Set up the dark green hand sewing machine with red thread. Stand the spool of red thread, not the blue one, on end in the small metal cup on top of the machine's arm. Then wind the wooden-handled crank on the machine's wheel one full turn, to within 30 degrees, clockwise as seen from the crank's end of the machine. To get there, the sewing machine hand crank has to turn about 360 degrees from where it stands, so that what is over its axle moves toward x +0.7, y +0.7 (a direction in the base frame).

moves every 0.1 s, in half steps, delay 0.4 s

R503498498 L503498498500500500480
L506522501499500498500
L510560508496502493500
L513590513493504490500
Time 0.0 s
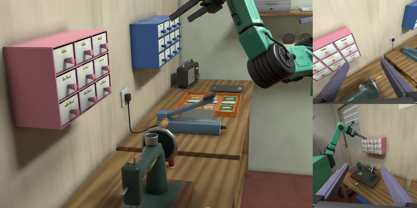C517 R641537636410507457459521589080e723594636 L518527579431550553567513573080e569550499

L514604514491504489500
L515606519491504489500
R502500499 L513608523492506488500e515512490
L509608528492506488500
L507606529491504487500
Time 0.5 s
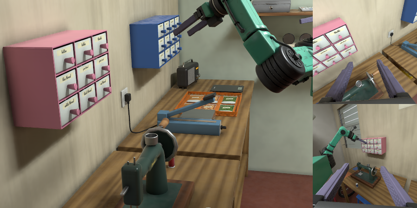C517 R641537636410507457459521589080e723594636 L520541581435555552568513572060e574551496

L506606530491504487500
L505604533491504489500
L504602535491504489500
L502600539492506488500e457500533
L499600542493506490500e453508538
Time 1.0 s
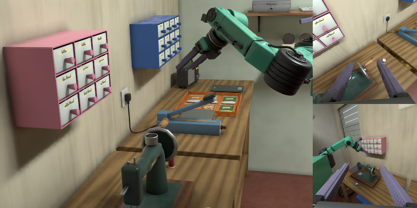C517 R641537636410507457459521589080e723594636 L522571589443566549572511568060e577552493

L497600543493504490500
L496598544493504490500
L495598547492504491500
L494596549492504491500
L493594550493504490500
